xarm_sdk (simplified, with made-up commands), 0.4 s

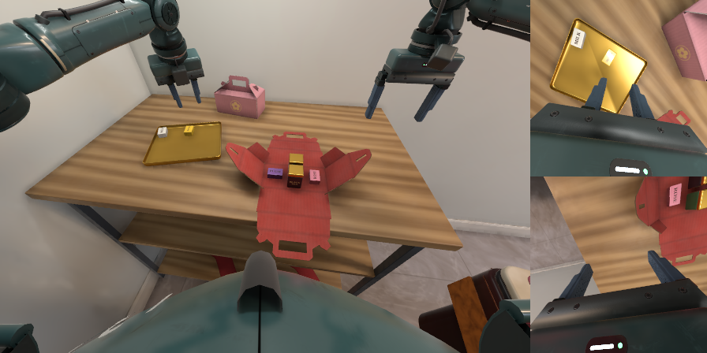R 509 -303 962, 0 -1 -100, 15 99 -1, 98. L 646 205 936, 26 6 -96, 39 -92 5, 42. Base. Head -1 46. Camera 110 -1 1177, 69 -1 -72, -2 -100 0
right.set_servo_cartesian([508.8, -302.8, 962.5, -179.6, 0.3, 171.2])
right.set_gripper_position(759)
left.set_servo_cartesian([646.3, 204.5, 935.8, 176.9, -15.3, 24.0])
left.set_gripper_position(321)
base.move(0.0, 0.0, 0.0)
head.move(-1.1, 46.1)

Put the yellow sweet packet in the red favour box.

right.set_servo_cartesian([508.8, -303.0, 962.4, -179.6, 0.3, 171.2])
left.set_servo_cartesian([677.5, 245.9, 886.3, 179.3, -19.6, 6.7])
base.move(0.1, 0.0, 0.0)
